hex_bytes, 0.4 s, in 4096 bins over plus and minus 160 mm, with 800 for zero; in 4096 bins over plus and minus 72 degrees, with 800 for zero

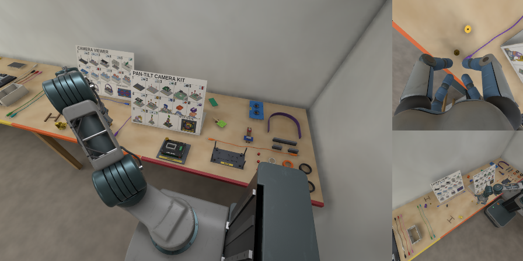R -485 652 579, 0 100 -1, 98 0 -21, 36, tips 0 -28 157, 27 0 156, 0 27 156, -27 0 156. Base. Head -74 50. Camera 751, 0 77 64, 100 0 0

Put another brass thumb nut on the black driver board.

8317AF9398008049BBF078008B77B66FE80078D8006F578990780078D800800800800800
